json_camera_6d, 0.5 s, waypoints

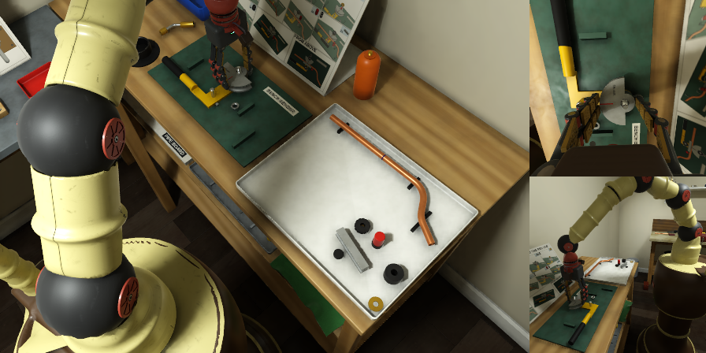R -79 -276 1198, 7 51 86, 75 -59 29, 73. Camera 943, -7 -50 -86
{"arm": {"position": [-0.079, -0.276, 1.198], "rotation": [-0.654, -0.626, 0.424, 0.753, -0.591, 0.289], "gripper": 0.073}}

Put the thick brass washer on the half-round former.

{"arm": {"position": [-0.080, -0.282, 1.183], "rotation": [-0.644, -0.633, 0.430, 0.762, -0.582, 0.284], "gripper": 0.082}}
